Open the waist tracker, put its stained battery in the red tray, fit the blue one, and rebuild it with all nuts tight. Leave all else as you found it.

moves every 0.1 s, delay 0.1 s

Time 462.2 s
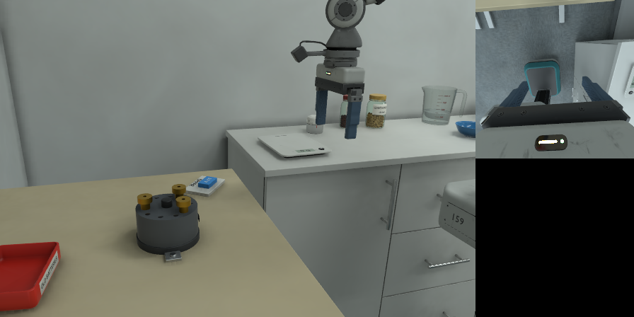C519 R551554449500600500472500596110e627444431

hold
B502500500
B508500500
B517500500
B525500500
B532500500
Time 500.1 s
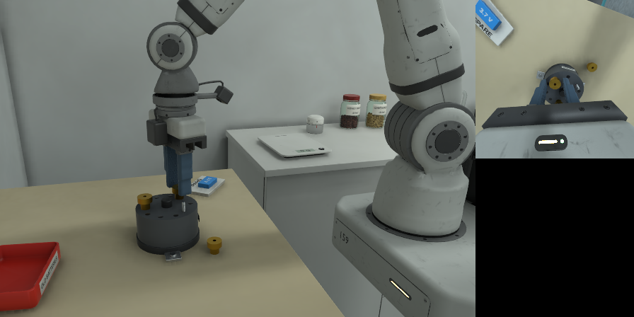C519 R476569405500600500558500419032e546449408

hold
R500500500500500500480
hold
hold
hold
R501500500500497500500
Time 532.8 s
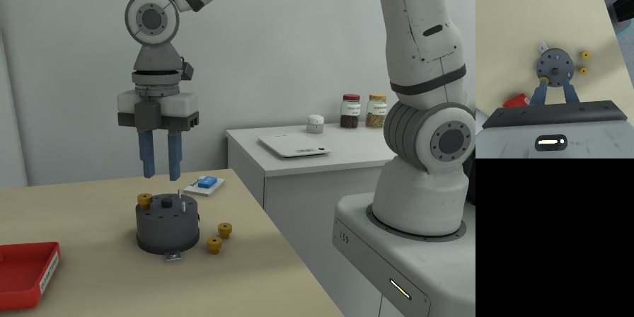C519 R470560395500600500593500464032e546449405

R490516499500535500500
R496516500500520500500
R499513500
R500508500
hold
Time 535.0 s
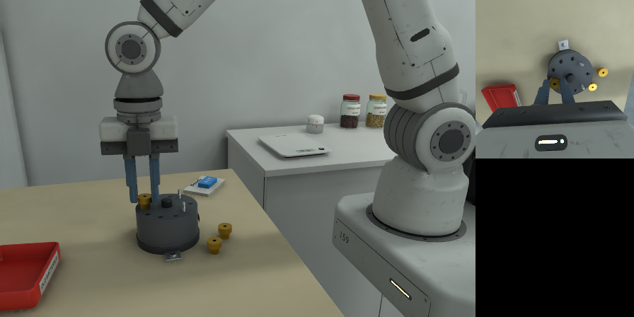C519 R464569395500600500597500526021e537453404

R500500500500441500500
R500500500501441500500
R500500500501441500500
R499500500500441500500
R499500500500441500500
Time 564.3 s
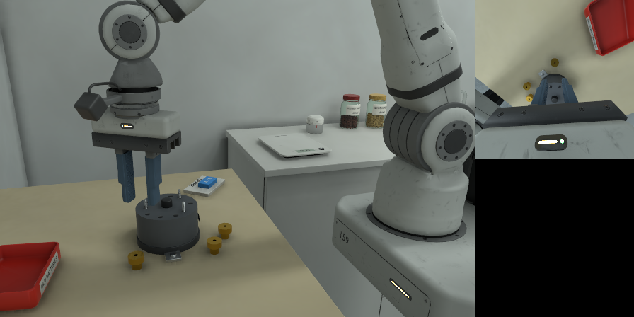C519 R467562383500600500407500536028e541451400

R512505531500551500500
R509512523500545499500
R505517513500534499500
R502519505501521500500
R500519501501509500500
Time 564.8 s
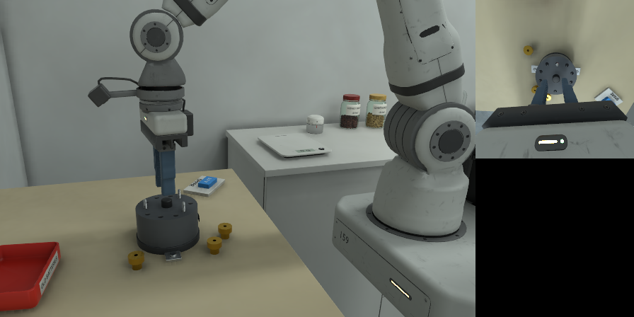C519 R472566397500600499466501594028e544449405

R500514500500502500500
hold
hold
hold
hold
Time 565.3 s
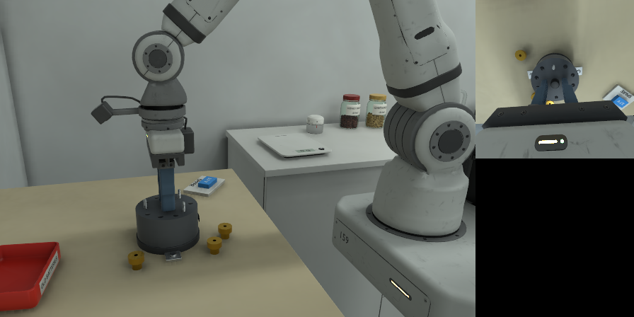C519 R472572397500600500473500596028e541451404

R500500500500500500481
hold
hold
hold
hold
hold
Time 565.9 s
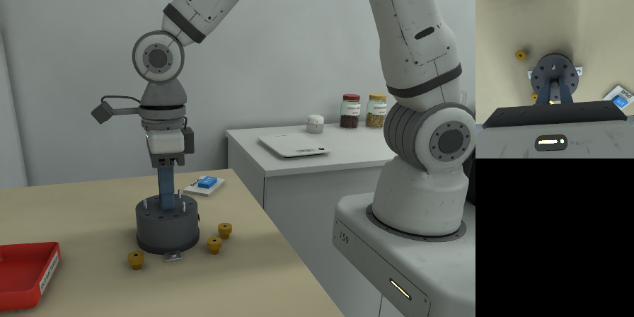C519 R472572397500600500473500596017e541451404

R500498500
R500489500
R500478500
R501470500
R501468500
R500468500
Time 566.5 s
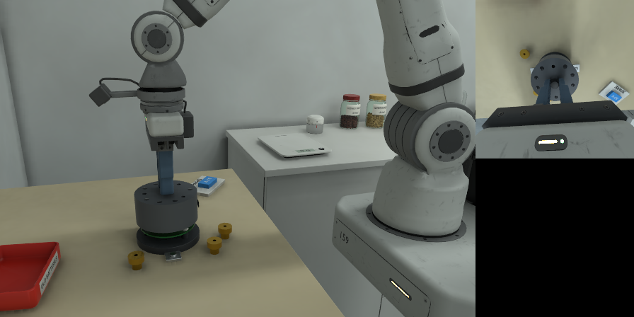C519 R472564397500600500473500596017e546449405

R499469501
R493475503
R484483506
R470491511
R458497515
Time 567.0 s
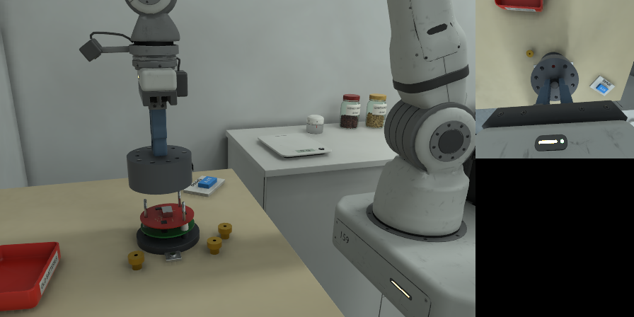C519 R469549398500600500473500596017e551447406

R454506517
R456516517
R465530513
R475541509
R486544505
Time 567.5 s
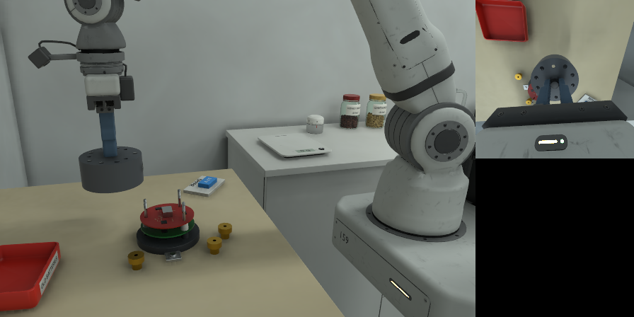C519 R447556407500600500473500596017e530456408

R494540503
R498530501
R500521500
R500510499
hold
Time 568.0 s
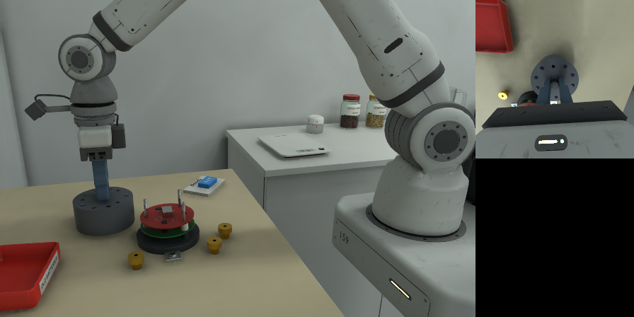C519 R443574408500600500473500596017e519463409

R500501500
hold
R500501500500500500512
hold
hold
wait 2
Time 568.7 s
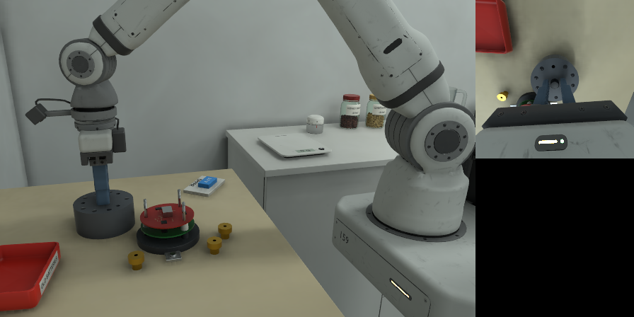C519 R443575408500600500473500596027e519463408

hold
R500497500
R501487500
R503475500
R509470497
R518471493
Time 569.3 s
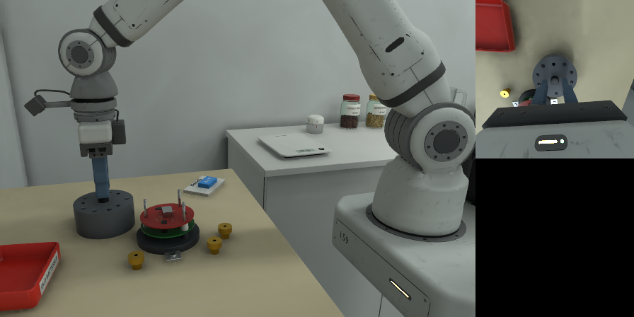C519 R443570408500600500473500596029e522461408

R531479488
R543487485
R547495483
R545502484
R535509487
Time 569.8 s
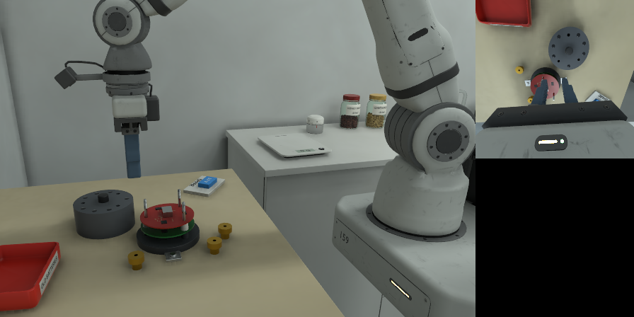C519 R461560401499600500473500596029e539452406

R524514491
R512522495
R503528499
R500527500
R500521500
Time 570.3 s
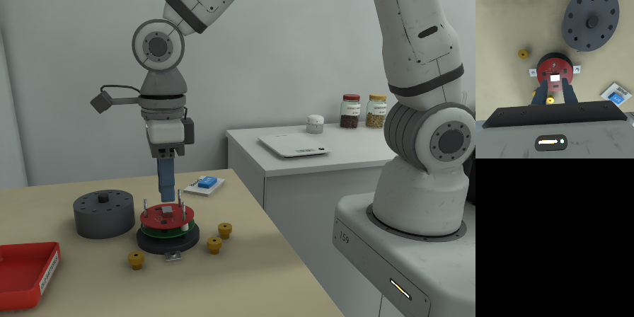C519 R472570397500600500473500596029e542450405

R500511500
hold
hold
hold
R500500500500500500485
hold
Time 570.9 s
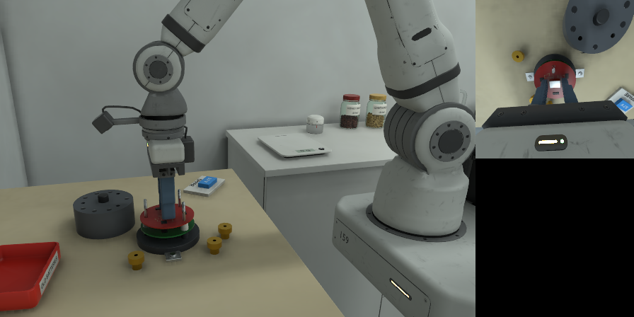C519 R472576397500600500473500596029e538452404

hold
hold
hold
hold
R500493500
R500482500500500500490
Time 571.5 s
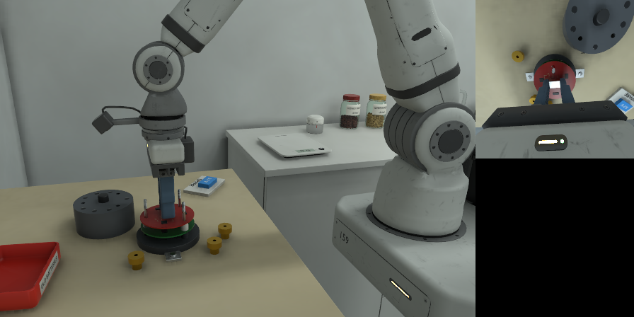C519 R472576397500600500473500596021e538452404

R501472500
R501466500
R501468493
R503476479
R505485464
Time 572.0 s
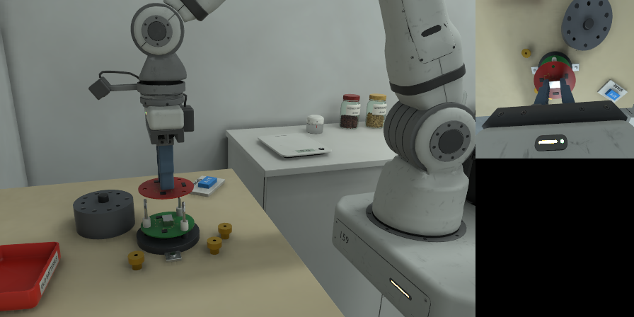C519 R472562396500600500473500596021e547448405

R508492452
R509501447
R508511447
R506525455
R505539467
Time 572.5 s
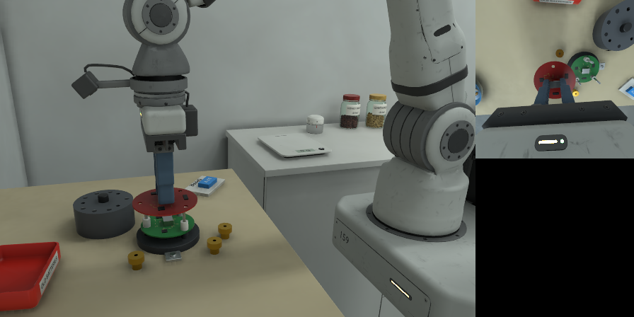C519 R476559371500600501473499596021e549449397

R503547480
R501547490
R501539497
R501528500
R500516500
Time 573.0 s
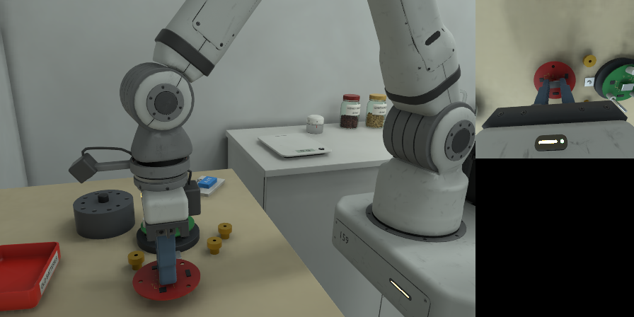C519 R477582361500600500473500596021e536456388

R500507500
hold
hold
R500500500
hold
hold
hold
R500500500500500500510
R500500500500500500509
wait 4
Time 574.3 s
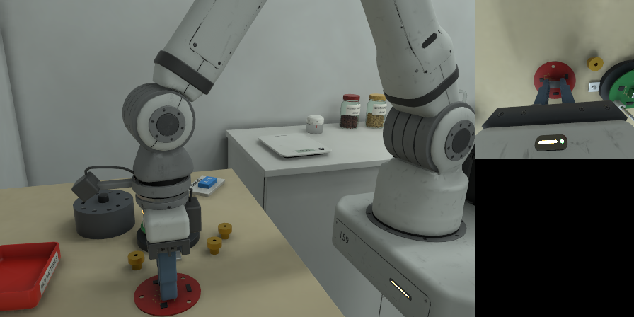C519 R477586361500600500473500596021e533457387

hold
hold
R500495500
R500484501
R501471503500500500491
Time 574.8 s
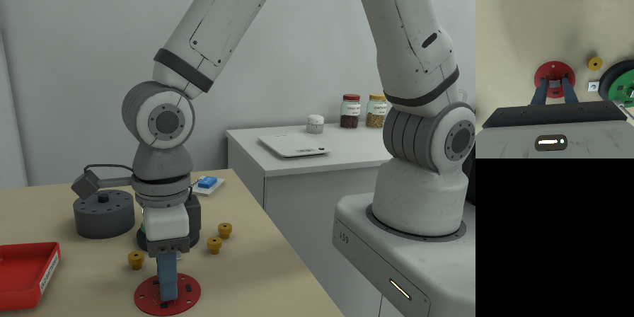C519 R477585361500600500473500596030e533457387

R501459507
R501455514
R502461523
R502473532
R502485541
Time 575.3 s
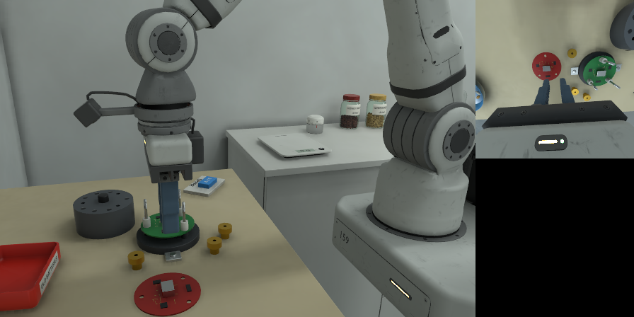C519 R478564369500600500473500596021e546450395

R502495546
R503502545
R502508537
R501514523
R501521512
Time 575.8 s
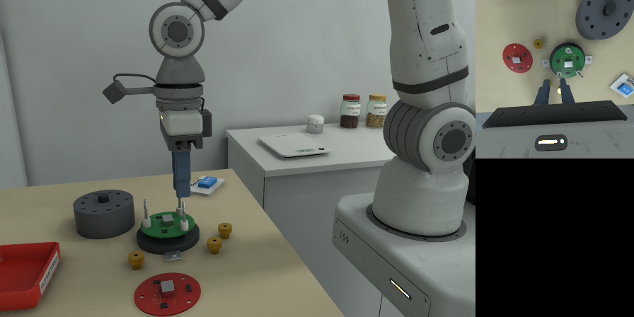C519 R480564391500600500473500596021e551447403

R500529505
R499532501
R500527499
R501518499
R501508500
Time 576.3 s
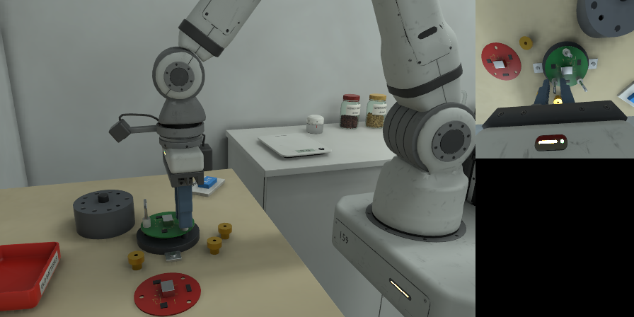C519 R480578392500600500473500596021e542451403

hold
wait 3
R500500500500500500486
hold
hold
hold
